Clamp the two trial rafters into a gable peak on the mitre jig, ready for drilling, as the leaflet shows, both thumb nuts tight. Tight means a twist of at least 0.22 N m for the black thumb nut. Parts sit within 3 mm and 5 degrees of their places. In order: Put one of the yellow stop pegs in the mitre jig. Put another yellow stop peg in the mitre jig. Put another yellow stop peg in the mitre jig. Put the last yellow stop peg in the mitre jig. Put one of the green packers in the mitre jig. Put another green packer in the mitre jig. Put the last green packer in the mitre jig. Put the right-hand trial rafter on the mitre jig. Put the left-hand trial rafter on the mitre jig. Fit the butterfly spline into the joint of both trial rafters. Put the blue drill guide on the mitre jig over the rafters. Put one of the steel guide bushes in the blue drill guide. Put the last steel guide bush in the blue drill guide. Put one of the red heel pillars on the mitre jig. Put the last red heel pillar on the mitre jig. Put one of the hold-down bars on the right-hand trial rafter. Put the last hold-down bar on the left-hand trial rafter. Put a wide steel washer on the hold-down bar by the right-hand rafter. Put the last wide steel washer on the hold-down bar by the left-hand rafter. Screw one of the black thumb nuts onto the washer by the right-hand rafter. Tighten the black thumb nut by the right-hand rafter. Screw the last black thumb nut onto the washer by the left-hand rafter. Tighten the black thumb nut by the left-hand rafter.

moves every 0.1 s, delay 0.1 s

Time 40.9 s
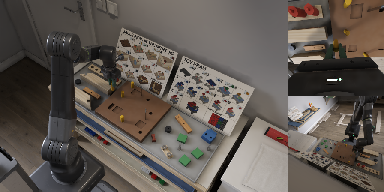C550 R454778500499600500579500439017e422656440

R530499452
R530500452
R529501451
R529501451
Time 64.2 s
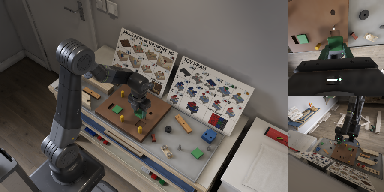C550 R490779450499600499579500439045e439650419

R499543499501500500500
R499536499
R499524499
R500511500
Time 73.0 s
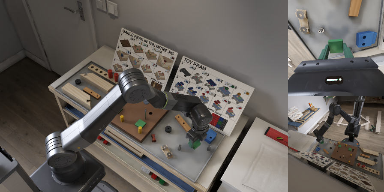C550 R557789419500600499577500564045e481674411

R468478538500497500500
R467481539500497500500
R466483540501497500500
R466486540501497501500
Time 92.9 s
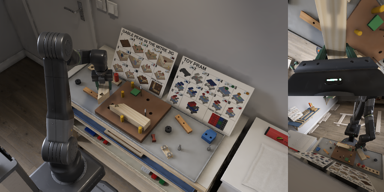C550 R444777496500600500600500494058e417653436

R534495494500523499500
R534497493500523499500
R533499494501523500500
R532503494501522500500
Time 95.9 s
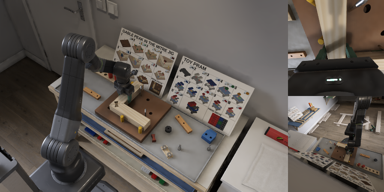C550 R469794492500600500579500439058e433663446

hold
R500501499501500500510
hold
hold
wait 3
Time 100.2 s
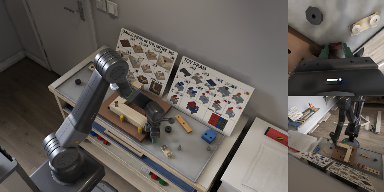C550 R509805432500600500511499401046e465665423

R499499499500500500460
R499499500500500500490
R499499499500500500490
R499499499500500500490
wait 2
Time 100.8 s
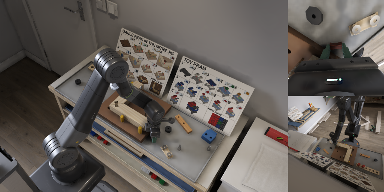C550 R509805432500600500511500401039e465665423

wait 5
R499500500
hold
R498499500
hold
R499499500
hold
R499498500
R499489500
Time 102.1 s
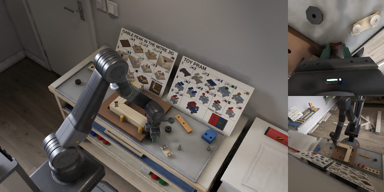C550 R508805432500600500511500401039e465665423

R498478500
R496464501
R493454504
R485452512
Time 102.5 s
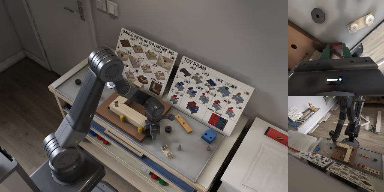C550 R508793433500600500511500401039e455657417

R477457520
R469466527
R463474531
R460482533500499500500
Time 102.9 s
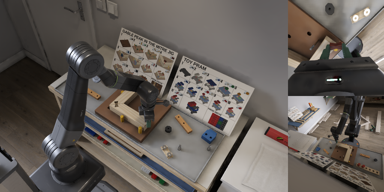C550 R495775444500600499511499401039e439649415

R459488534
R458494535
R458499536
R458503536
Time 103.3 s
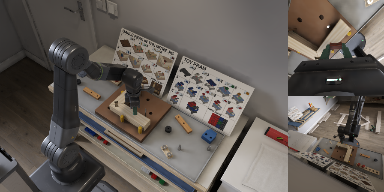C550 R479772458501600499511499401039e429647417

R459507536501499501500
R461513534
R465517530
R475518521
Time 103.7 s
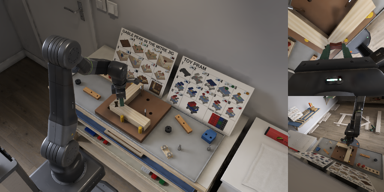C550 R462776473501600499512499401039e423649426

R486517511
R494511504
hold
hold
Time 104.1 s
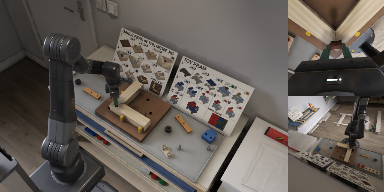C550 R457782478500600500512500401039e423651430

hold
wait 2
R501499499
hold
hold
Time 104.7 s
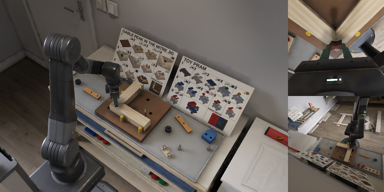C550 R457782478500600500512500401039e423651430

hold
R500503498
R500506497500499500500
R500507498
R500506499
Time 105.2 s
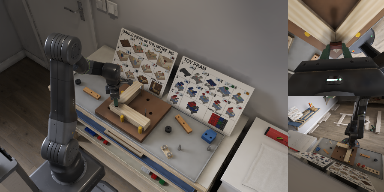C550 R457784477500600500513500401039e424652432

hold
hold
hold
R500503499
R500506499
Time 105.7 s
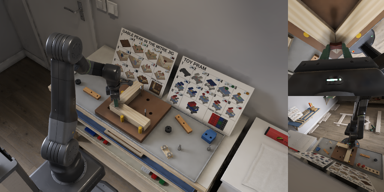C550 R457785477500600500513500401039e424652433

R500506499
R499504499
hold
hold
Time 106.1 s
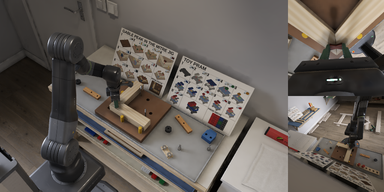C550 R457787477500600500513500401039e425653434

R499501499500500500511
hold
hold
hold
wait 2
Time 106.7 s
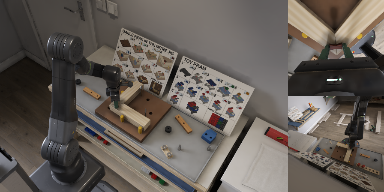C550 R457787477500600500513500401050e425653434

R500496499
R500487499
R505480497500499499534
R514479494501498498500
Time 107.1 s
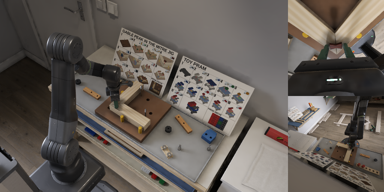C550 R458784477500600500513500401060e424651431

R528483490501496496500
R541488485501494493500
R549493483502493491500
R552496482502493491500
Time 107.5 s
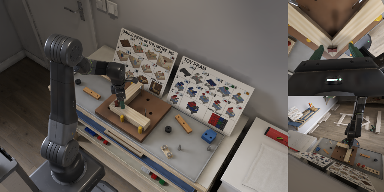C550 R474777471510600502522500402084e428649425

R552498482502493491500
R552500482502492490500
R552501482503492490500
R552501482503493491500
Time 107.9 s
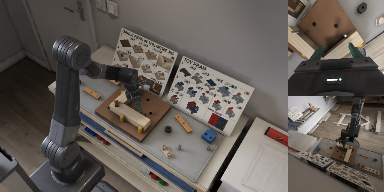C550 R494777465520598507531500405084e436650422

R552502482503493491500
R552503483504492490500
R552503483504493490500
R551504483504493491500
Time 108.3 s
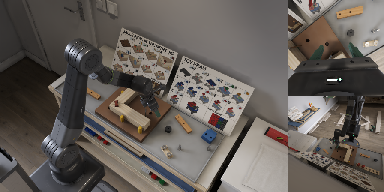C550 R517778457532594515542500409084e447654420

R551505483504493492500
R551505483504493491500
R551505483505493491500
R550506483505492492500
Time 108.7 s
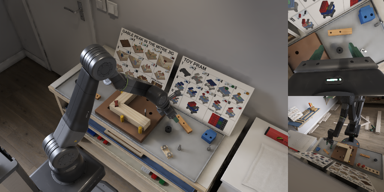C550 R539781450541588524551500414084e460659417

R550507483505492492500
R549508483505493492500
R548508483505493492500
R548509484506492493500
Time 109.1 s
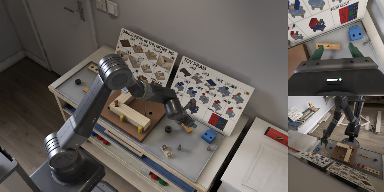C550 R561784442547581536560500420084e475667411

R546512485506492493500
R543514486505493493500
R533515489504495495500
R520515493503497497500
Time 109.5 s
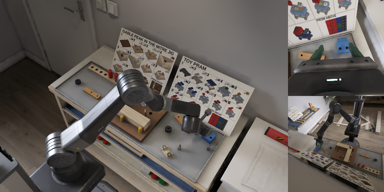C550 R581790436550573547568500427084e489680403

R509511496502498498500
hold
hold
R498499500
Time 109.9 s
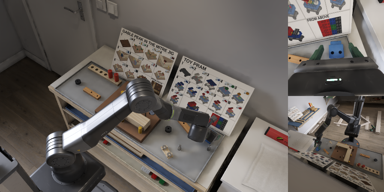C550 R585794435550571550570500429084e492683402

hold
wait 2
R498498501
hold
hold
